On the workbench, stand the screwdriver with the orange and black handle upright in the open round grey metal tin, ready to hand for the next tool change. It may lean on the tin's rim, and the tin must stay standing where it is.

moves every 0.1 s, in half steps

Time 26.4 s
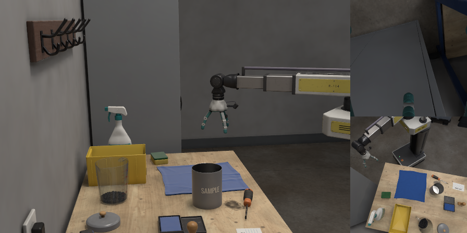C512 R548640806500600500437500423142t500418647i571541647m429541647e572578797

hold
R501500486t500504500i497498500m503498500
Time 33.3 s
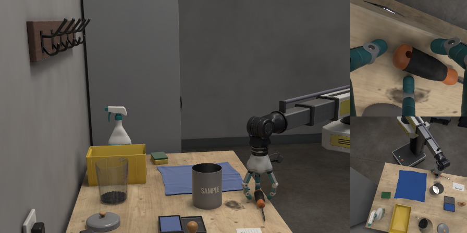C512 R570655620500600500493500400059t500463646i533519647m467519647e589593637

Rt500511500i490494500m510494500
Rt500511500i490494500m510494500
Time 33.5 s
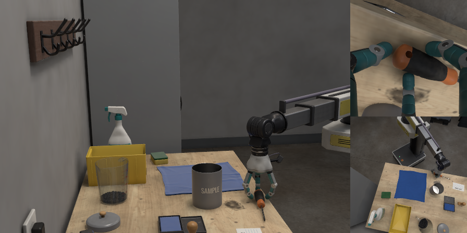C512 R570655620500600500493500400045t500470646i527515647m473515647e589593637

Rt500510500i490494500m510494500
Rt500503499i495497498m505497498
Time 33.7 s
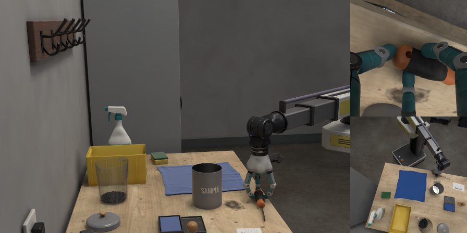C512 R570655620500600500493500400036t500475647i523513648m477513648e589593637

Rt500508496i489494494m511494494
Rt500513493i482490490m517490490
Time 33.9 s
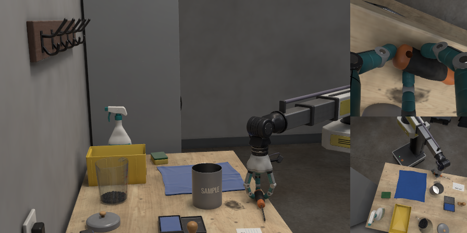C512 R570655620500600500493500400035t500475647i523513647m478513647e589593637

hold
Ri483491492m515491493
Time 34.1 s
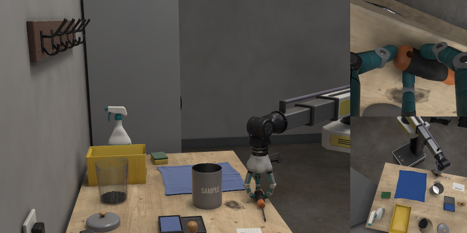C512 R570655620500600500493500400033t500476646i522512646m479512646e589593637

hold
hold
R500496500
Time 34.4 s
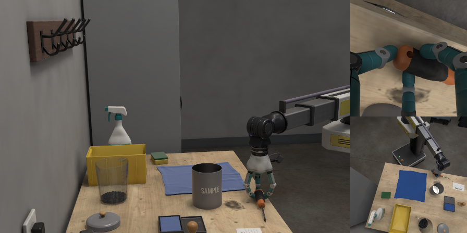C512 R570655620500600500493500400033t500476645i522512646m479512646e589593637

R500488500e500488500
R500474500e500474500
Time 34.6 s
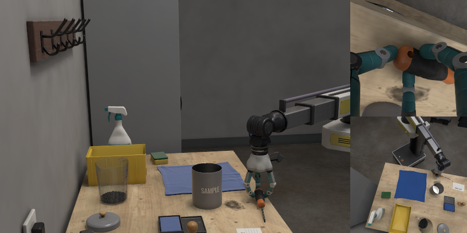C512 R570653620500600500493500400032t500477645i522512646m479512646e589592637

R500460500e500462500
R500448500e500454500
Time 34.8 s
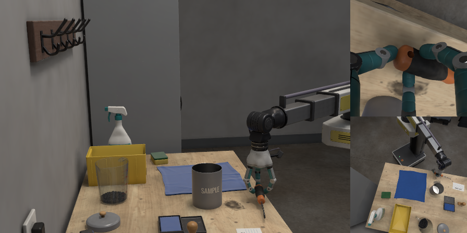C512 R570649620500600500493500400032t500477645i522512646m479512646e589588637

R502438500e500452502
R501438502e501454502
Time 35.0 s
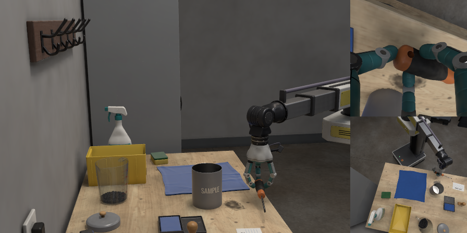C512 R570644620500600500493500400032t500477645i522512646m479512646e589583637

R500438502e500454502
R500440500e500454500
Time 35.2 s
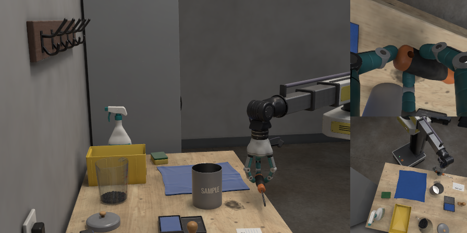C512 R570639620500600500493500400032t500477645i522512646m479512646e589578637

R500438500e500454500
R500440500e500454500
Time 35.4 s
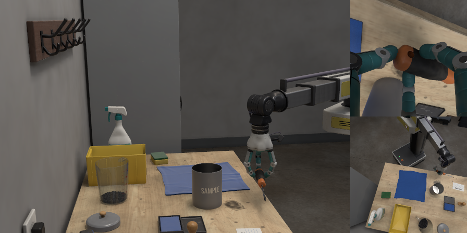C512 R570634620500600500493500400032t500477645i522512646m479512646e589573637

R500440500e500454500
R500440500e500454500
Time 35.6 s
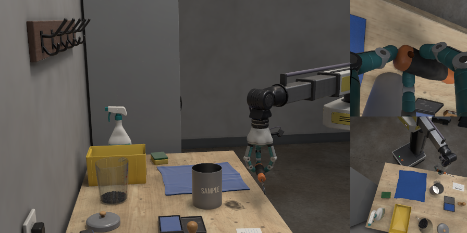C512 R570629620500600500493500400032t500477645i522512646m479512646e589568637

R500440500e500454500
R500440500e500454502
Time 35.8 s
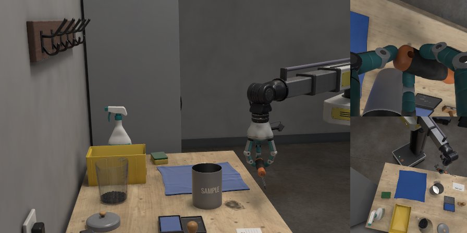C512 R570624620500600500493500400032t500477645i522512646m479512646e589563637

R500444500e500454502
R502456500t500510496i483492492e501456502
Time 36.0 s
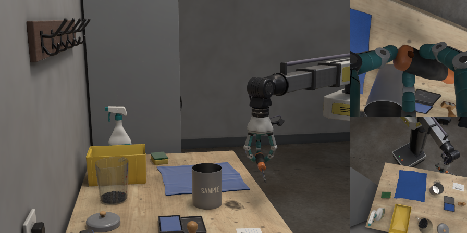C512 R570619620500600500493500400032t500477645i522512646m479512646e589558637

R501472502e501472502
hold
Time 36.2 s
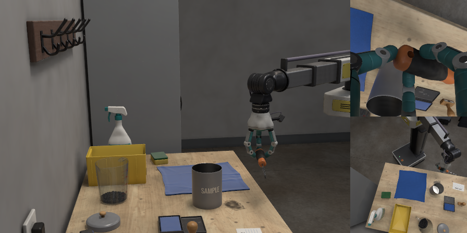C512 R570616620500600500493500400032t500477645i521512646m479512646e589555637

hold
hold
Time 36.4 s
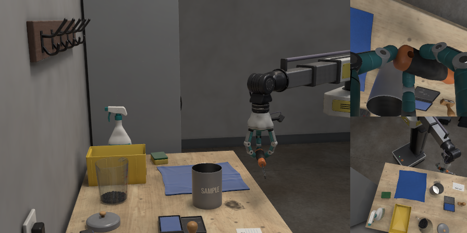C512 R570616620500600500493500400032t500477645i521512646m479512646e589555637

hold
R498498500505496503500
R497498497513490505500
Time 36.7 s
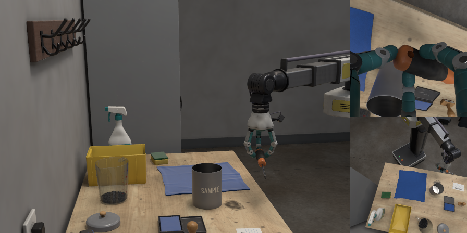C512 R570616620499600501494501400032t500477645i521512646m479512646e589555636

R493496496522486509500
R488494497528482511500
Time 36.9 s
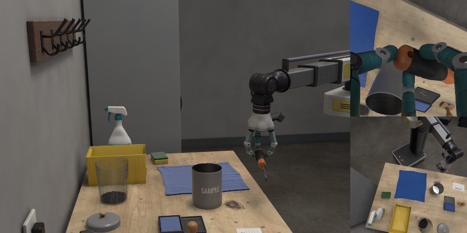C512 R569616620496600509499509400032t500477645i521512646m479512646e590555632

R482488498532480512500
R478484497532480512500
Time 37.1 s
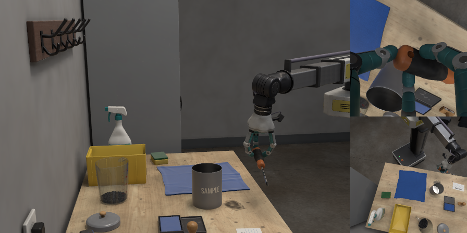C512 R567615620491598519506520402032t500477645i521512646m479512646e591555626

R476478496532480514500i483493491m515490493
R474474498532480514500
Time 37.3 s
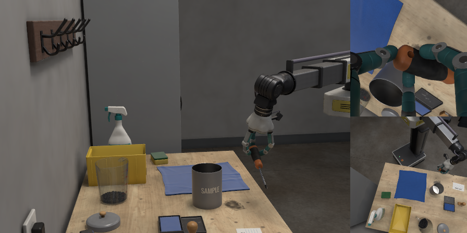C512 R565613620485594529511531406032t500477645i521512646m479512646e591555620

R472472497532480512500
R468468496532480512500
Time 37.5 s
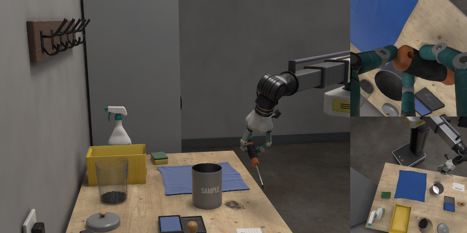C512 R561610620479590539516542411032t500477645i521512646m478512646e592555615

R468464496532480512500
R466460498532480514500
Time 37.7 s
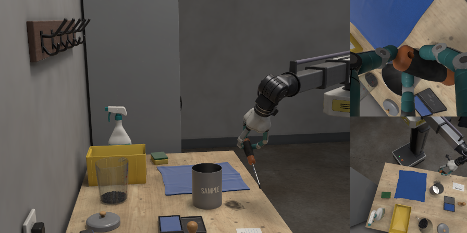C512 R558606620472584547521553418032t500477645i520512646m478511646e592555610

R463458499532480514500
R461454499532480514500
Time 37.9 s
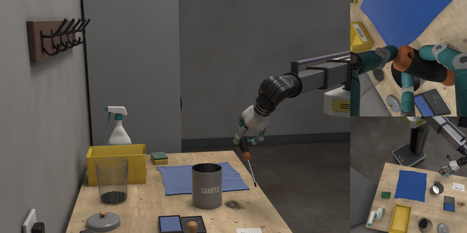C512 R554602620464577554523563426032t500477645i520512645m478511646e592555606

R462452497532480512500
R460448497532480512500m516492492
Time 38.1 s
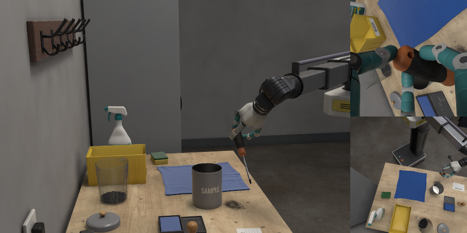C512 R550597620457568559525572435032t500477645i520512645m478511646e592555603

R455446498532480514500
R455444499532478514500
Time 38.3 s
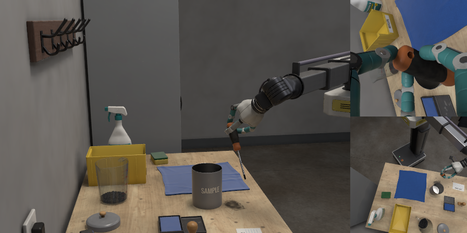C512 R545591619450559563526580446032t500477645i520512645m478511646e592555600

R452442501532478514500
R451442500532480512500i485491492m516493493
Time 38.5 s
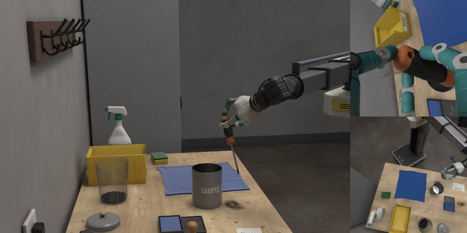C512 R540585620443549565526587458032t500477645i520513645m478511645e591555599

R438444500530482511500
R426450499526484510500
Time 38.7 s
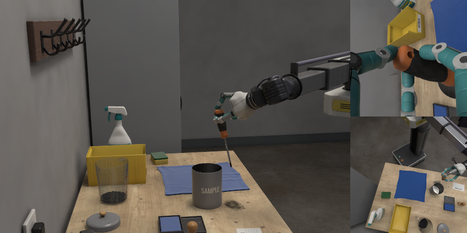C512 R534579619437540566525592469032t500477645i521512645m478512645e589555598

R422468500517490508500
R426486499
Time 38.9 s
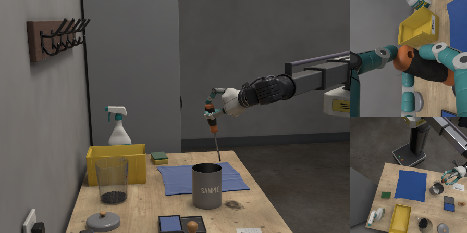C512 R525575619433534566524594476032t500477645i521512645m479512645e583555598

R441496498
R459498500
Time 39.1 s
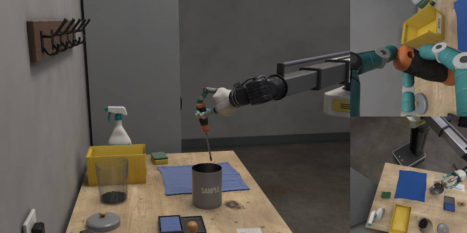C512 R518575619433533566524594477032t500477645i521512645m479512645e577555598

R479498501
hold
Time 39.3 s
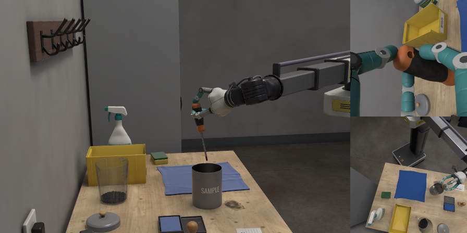C512 R516575619433533566523594477032t500477645i521512645m479512645e575555597

hold
R502500500
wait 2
R500502500
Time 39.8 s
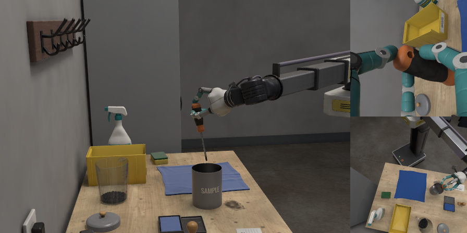C512 R516575619432533566523594477032t500477645i521512645m479512645e575555597

R500512500e502512500
R500526500e502528500
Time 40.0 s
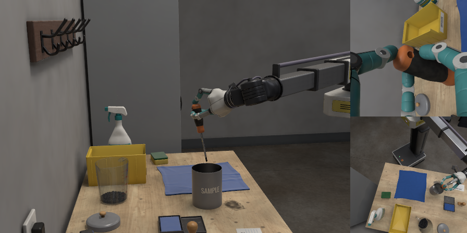C512 R516576619432533566523594477032t500477645i521512645m479512645e575555597

R500540500e502540500
R500550500e501544502
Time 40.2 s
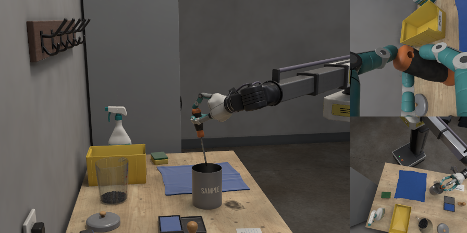C512 R516581619432533566523594477032t500477645i521512645m479512645e575559597

R502558500e499546504
R501558502e499546504
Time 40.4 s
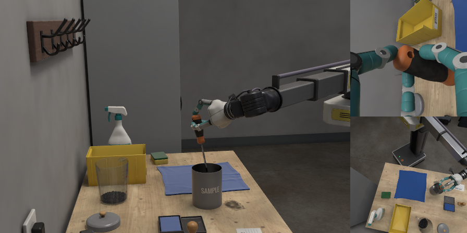C512 R516587619433534566524594476032t500477645i521512645m479512645e575564598

R500556502e500546502
R500552500e500546502
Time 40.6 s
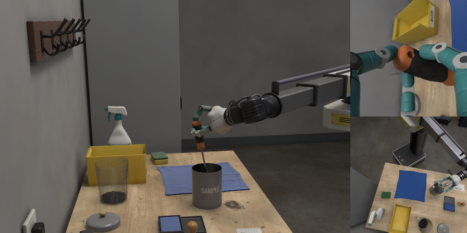C512 R516592619433535566525594476032t500477645i521512645m479512645e575569598

R500552500e500546500
R502550500e502546500
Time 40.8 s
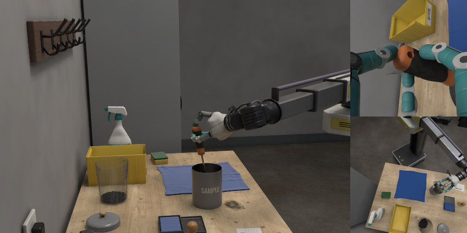C512 R516597619433534566524594476032t500477645i521512645m479512645e575574598

R500550500e501546502
R500550500e500546500
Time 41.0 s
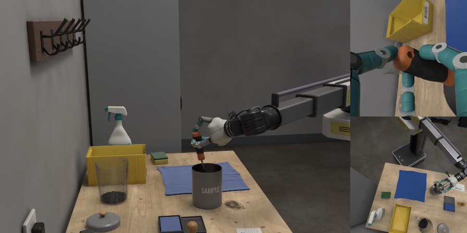C512 R516602619433534566524594476032t500477645i521512645m479512645e575579598

R500552500e500546500
R502552500e501546502
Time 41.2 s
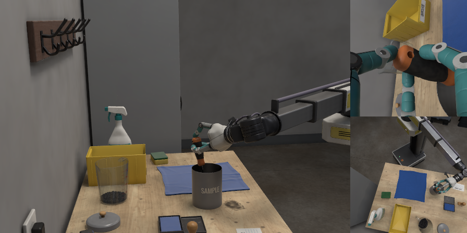C512 R516607619433534566524594476032t500477645i521512645m479512645e575584598

R500550500e502546500
R500542500e502546500
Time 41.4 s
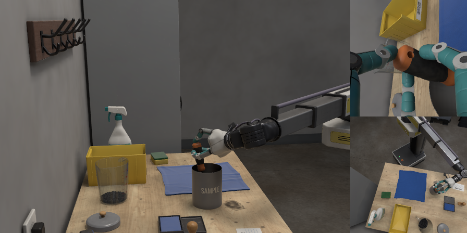C512 R516612619433534566524594476032t500477645i521512645m479512645e575589598

R500530500e502538500
R502514500e502520500
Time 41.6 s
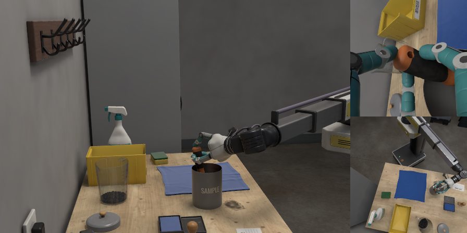C512 R516614619432533566523595477032t500476645i521512645m479512645e575594597

Ri484492492m516493493
hold
